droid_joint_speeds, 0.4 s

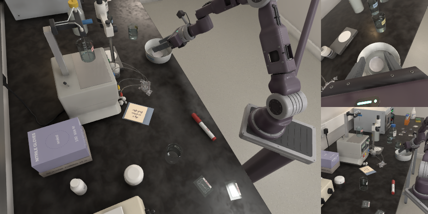R joints 47 49 20 90 70 13 84, 633 -243 59, 72 1 -69, -8 -99 -10, 60. Camera 370 513 738, 15 -53 -83, -92 -38 8

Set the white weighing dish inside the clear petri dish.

[-0.01, -0.08, 0.06, 0.06, 0.03, -0.18, -0.11, 0.46]
